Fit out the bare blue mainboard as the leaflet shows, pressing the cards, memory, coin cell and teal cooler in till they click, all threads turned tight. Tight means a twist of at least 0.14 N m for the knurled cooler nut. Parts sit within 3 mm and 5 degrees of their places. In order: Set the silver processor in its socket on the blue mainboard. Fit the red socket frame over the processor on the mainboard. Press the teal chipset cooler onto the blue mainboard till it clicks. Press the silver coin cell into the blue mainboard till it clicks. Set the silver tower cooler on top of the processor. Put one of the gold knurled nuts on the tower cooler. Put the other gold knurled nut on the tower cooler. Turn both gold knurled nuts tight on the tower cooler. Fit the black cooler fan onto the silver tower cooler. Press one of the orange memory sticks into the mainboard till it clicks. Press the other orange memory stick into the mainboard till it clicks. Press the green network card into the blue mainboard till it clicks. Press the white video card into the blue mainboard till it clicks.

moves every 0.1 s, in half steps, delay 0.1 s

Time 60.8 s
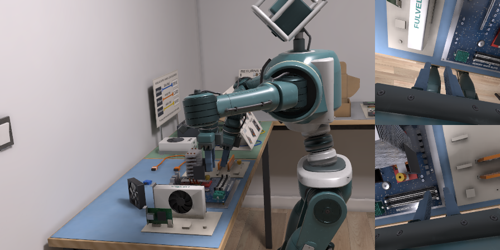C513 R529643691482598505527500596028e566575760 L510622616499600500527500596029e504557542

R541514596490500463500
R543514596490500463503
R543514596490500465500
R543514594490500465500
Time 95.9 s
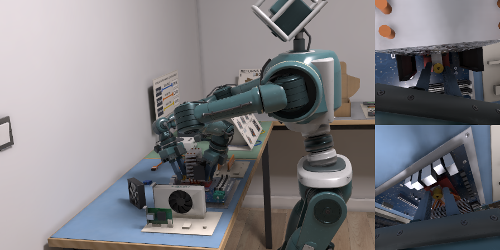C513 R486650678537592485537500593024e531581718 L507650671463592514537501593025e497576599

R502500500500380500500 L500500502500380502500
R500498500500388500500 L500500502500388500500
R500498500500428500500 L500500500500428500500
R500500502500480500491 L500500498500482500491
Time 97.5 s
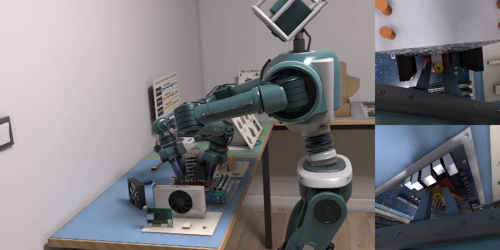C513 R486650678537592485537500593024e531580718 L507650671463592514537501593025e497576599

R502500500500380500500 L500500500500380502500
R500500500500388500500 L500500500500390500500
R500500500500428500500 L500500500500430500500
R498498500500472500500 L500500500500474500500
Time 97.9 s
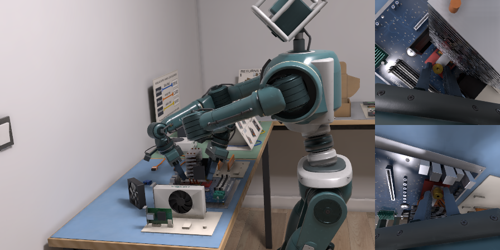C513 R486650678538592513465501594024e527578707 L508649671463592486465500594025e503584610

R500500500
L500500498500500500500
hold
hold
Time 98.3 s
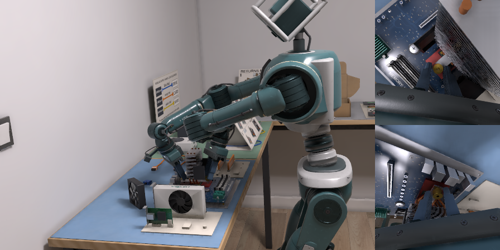C513 R486650678537592515463500593024e527578707 L508649671463592485463500593025e503584610

R500500500500548500491 L500500500500548500491
R500500500500596500500 L500500500500596500500e475474453
R500500502500620500500 L500500500500618500500
R500500500500620500500 L500500498500618500500
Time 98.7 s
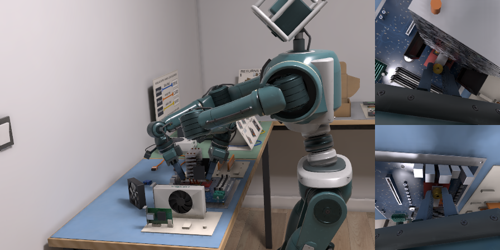C513 R486650678539592493517500599019e529579714 L507649671461592506517500599019e499579602

R500500500500618500500 L502500498500620500500
R498500500500612500496 L502500498500612500500
R498500500500572500500 L502500498500570500500
R500500500500520500510 L502500498498520500510
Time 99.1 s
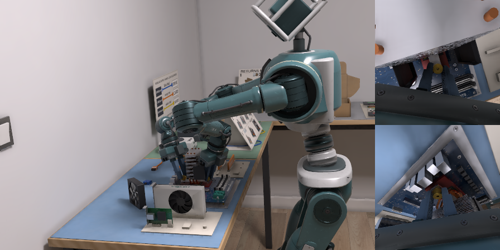C513 R486650678525592469578500562019e537582729 L507650671475592531578501562019e495570590

R500500500500456500506 L502500498498458500506
R500500500500408500500 L500500500500408500500
R500500498500386500500 L498500500500384500500
R500500500500382500500 L498500500500380500500
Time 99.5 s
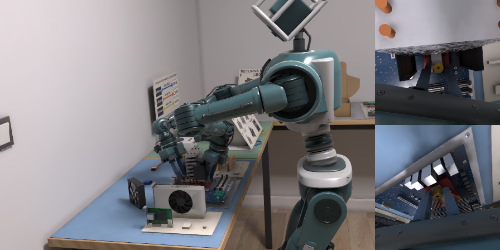C513 R486650678537592485537500593025e531580718 L507650671463592514537501593025e497577598

R502500500500380500500 L500500502500380500500
R500498500500388500500 L500500500500388502500
R500498500500428500500 L500500500500430502500
R500500500500480500490 L500500500500482500490
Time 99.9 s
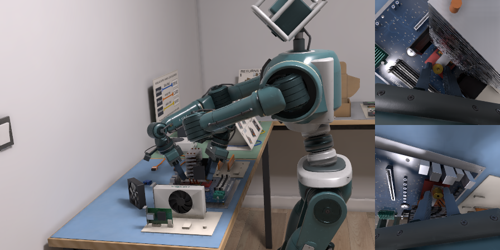C513 R486650678538592514465501594025e527578707 L508649671463592486465500594025e503584609

R500500502500544500500 L500500500500544500500
R500500500500592500500 L498500500500592500500
R500500500500614500500 L500500498500614500500
R500500500500620500500 L502500498500618500500
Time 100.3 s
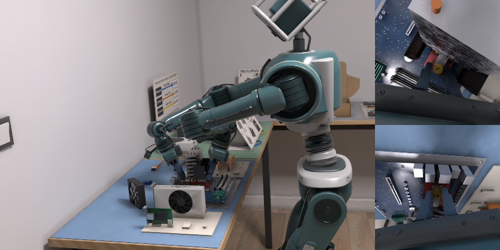C513 R486650678539592493517500599019e529580714 L507650671461592506517501599025e499578602

R500500500500620500500 L502500500500618498500
R498500500500612500500 L502500498500610500500
R498500500500572500500 L502498498500570500500
R498500500500520500510 L502498498498520500506
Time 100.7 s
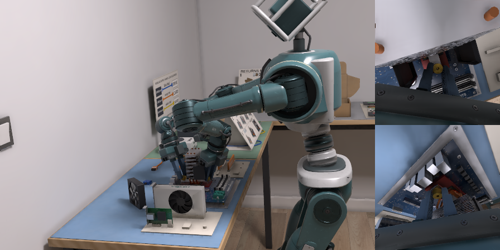C513 R486650678526592470576500565019e536582727 L507650671474592530576500564019e495571592

R500500500500456500506 L500500498498456498500
R500500500500408500500 L500500498498406498500
R502500498500386500500 L500500500500384500500
R500500500500382500500 L500500502500382502500e529556565
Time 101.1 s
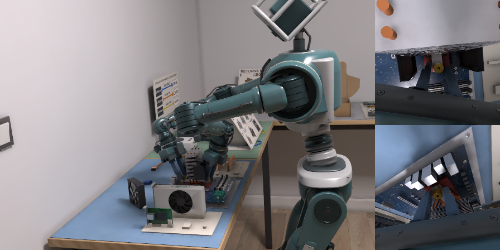C513 R486650678537592485537500593025e531581718 L507649671464592514537500593025e497576598

R500500500500380500500 L500500502500380502500
R500500500500388500500 L500500500500388500500
R500500500500428500500 L500500500500428500500
R500500502500480500490 L500500500500482500490
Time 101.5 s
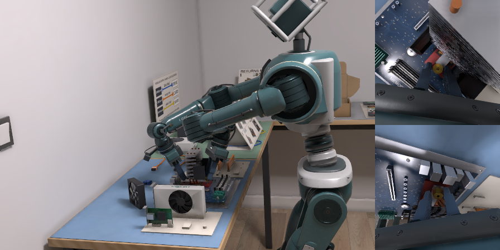C513 R486650678538592513465501594025e527578707 L508649671463592486465500594025e503584609

R500500502500544500500 L498500500500544500500
R500500500500592500500 L498500500500592500500
R500500500500614500500 L498500498500614500500
R500500500500620500500 L500500498500620500500
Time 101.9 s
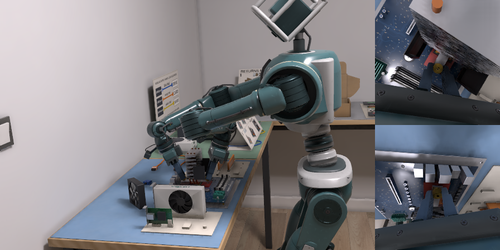C513 R486650678539592494516500599019e529580714 L508649671461592506516500599019e499579602

R500500500500620500500 L500500498500622500500
R500500500500612500500e540506584 L500500498500612500500
R500500500500572498500 L500498498500572502500
R500500500500522498510 L500498498500520502510
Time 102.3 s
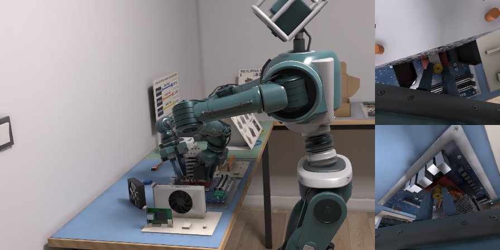C513 R486650678525592469578500563018e537582729 L507650671475592530578500563019e495570591

R500500500500458500506 L500500500500458500506
R500500498500502500500 L500500500500502500500
hold
hold
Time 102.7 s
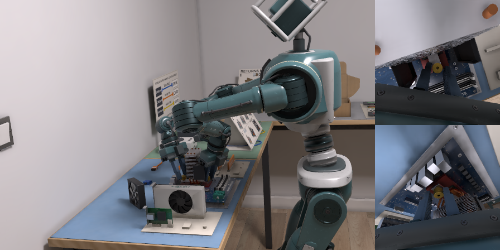C513 R486650678525592469577500563024e536582727 L507650671475592530577501564025e495571592

R500500500500500500500
R500500500
R500500500500486500500 L500500500500486500500
R500500500500444500500 L498500500498444500500
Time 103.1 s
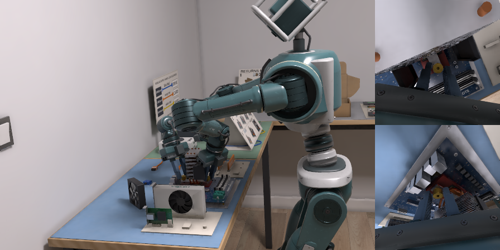C513 R486650678526592470576500565024e536582728 L507650671474592530576501565025e495570591

R500502502500402500500 L498500500498404500500
R500500500500384500500 L498500500500386500500
R500500500500382502500 L498500500500382502500
R500498500500384502500 L500500500500382502500
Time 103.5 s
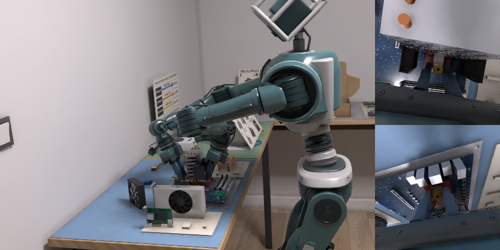C513 R486650678539592491521500598024e530580716 L507650671462592508522500598025e498577599

R500498500500396500500 L502500500500396502500
R500500500500440500500 L500500498500440500500
R500500500500478500487 L500500500500480500487
hold
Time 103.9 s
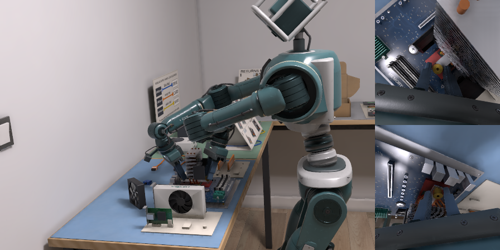C513 R486650678537592514463500593019e527578707 L507649671463592485463500593023e503584610

hold
hold
R500500500500506500493 L500500500500506500500
R500500500500522500500 L500500500500520500492
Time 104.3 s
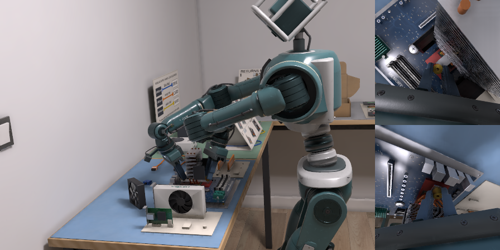C513 R486650678537592514463501593018e527578707 L507649671463592486465500593019e503584610

R500500500500534500500 L500500500500530500500
R500500500500524500500 L500500500500522500500
hold
hold
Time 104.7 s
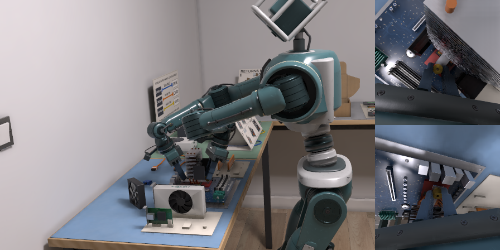C513 R486650678539592509477500597018e528578708 L507649671461592491478500598018e502582608

L500500500500530500500
L500500500500556500500
L500500498500546500500
hold
